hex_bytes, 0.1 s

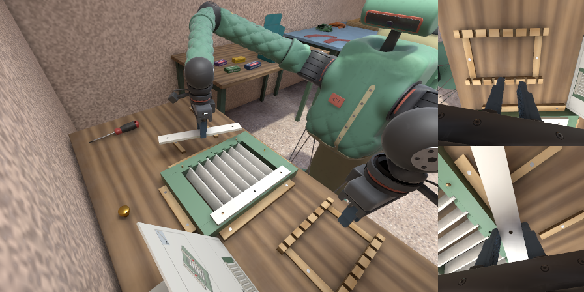R -50 433 564, 0 100 0, -30 0 95, 35. L 281 373 206, 0 100 0, -92 0 -40, 22. Camera 532, 2 67 75, 100 -3 0

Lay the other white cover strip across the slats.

7CC7518308167FC6C6FF0808801804800800800CD2
